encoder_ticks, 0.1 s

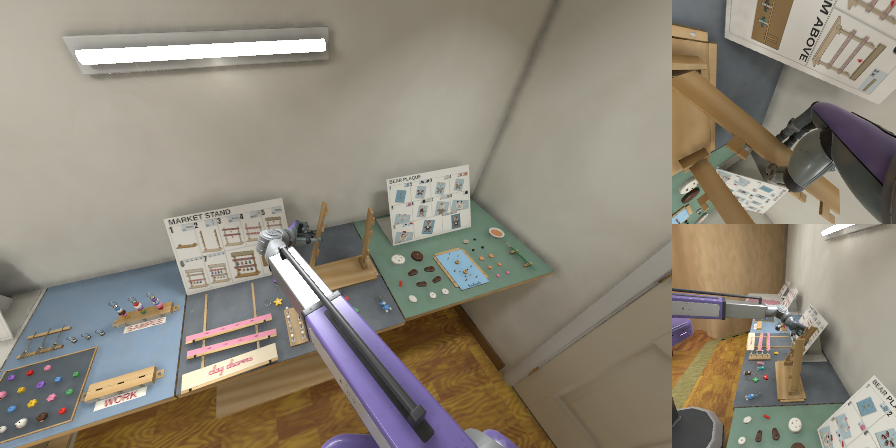R joints -36 83 186 -62 -65 -10, 755 265 182, 33 -88 -34, 82 45 -35, 31, tips 15 19 122, 24 65 123, 6 64 123, -8 28 65, -17 31 56. Torso joints 689. Base. Camera 64 175 877, 74 2 -67, 2 -100 0
1641,2995,186,1344,1311,1932,31,15,19,122,24,65,123,6,64,123,-8,28,65,-17,31,56,689,0,0,2048

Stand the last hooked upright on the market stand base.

1614,2980,199,1272,1272,1939,16,17,43,115,22,53,120,6,54,118,-8,28,63,-17,31,58,689,0,0,2048
